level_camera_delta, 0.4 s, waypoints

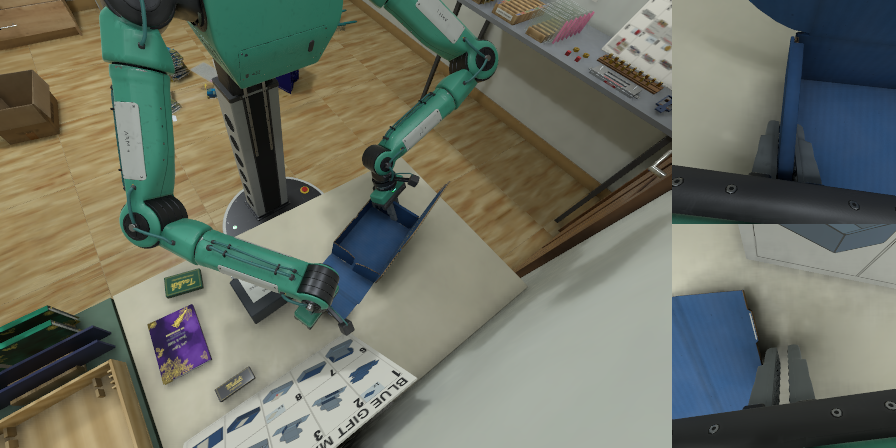R 19 791 203, 1 100 0, -58 1 -81, 9. L 259 790 517, 42 86 -29, -63 6 -77, 11. Base. Camera 1613, 8 86 51, 100 -9 0

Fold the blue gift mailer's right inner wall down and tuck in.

R511480517500500500501 L502511502500499495498 B500500500
